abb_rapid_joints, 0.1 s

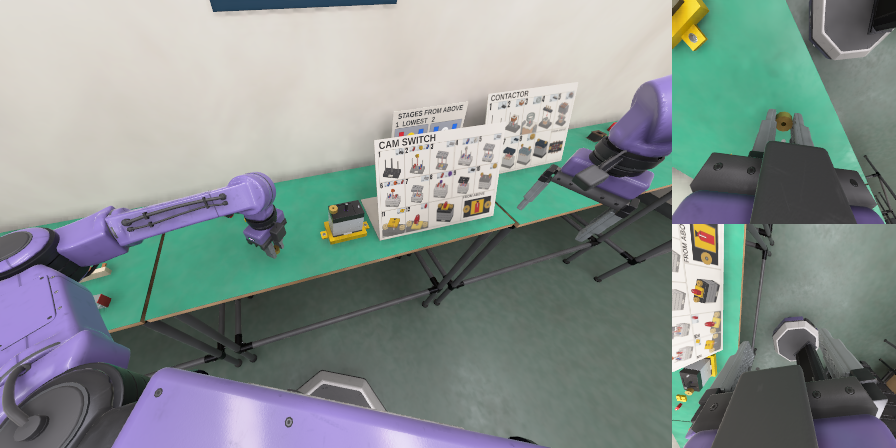R joints 149 60 45 97 76 118 -152, 479 -360 258, 0 0 -100, -64 -76 0, 94. L joints 86 65 92 121 -58 -108 -16, 431 234 69, 1 0 -100, -96 29 -1, 24. Torso joints 727. Base. Camera 125 13 588, 63 10 -77, 16 -99 0
T_ROB_R: MoveAbsJ [148.5,60.3,44.9,97.0,76.4,117.8,-152.5], vmax, fine, tool0;
T_ROB_R: g_MoveTo 94.0;
T_ROB_L: MoveAbsJ [85.5,64.9,92.3,121.2,-58.3,-108.0,-15.8], vmax, fine, tool0;
T_ROB_L: g_MoveTo 23.6;
Set_torso [726.9];
Set_base [0.0,0.0,0.0];

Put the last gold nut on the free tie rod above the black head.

T_ROB_R: MoveAbsJ [148.6,60.3,44.9,97.0,76.4,117.9,-152.5], vmax, fine, tool0;
T_ROB_L: MoveAbsJ [93.6,51.1,89.2,113.5,-52.0,-110.3,11.0], vmax, fine, tool0;
T_ROB_L: g_MoveTo 0.0;
Set_base [0.1,0.0,0.0];
